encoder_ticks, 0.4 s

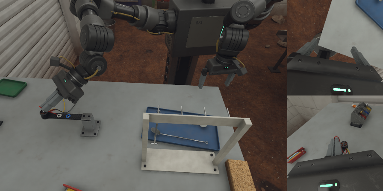R joints -33 120 28 95 -72 -39 172, 540 -723 137, 43 -78 -45, -87 -49 2, 1. L joints 138 -15 -122 90 -42 46 -157, 449 -86 73, 0 0 -100, 0 -100 0, 110. Torso joints 515. Camera 937 -476 574, -67 12 -73, 15 99 2
1669,3410,2369,3132,1225,1602,4009,1,3618,1873,662,3074,1574,2568,256,110,515

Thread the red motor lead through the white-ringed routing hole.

1601,3364,2475,3147,1176,1514,4008,0,3617,1873,661,3074,1574,2567,256,110,515
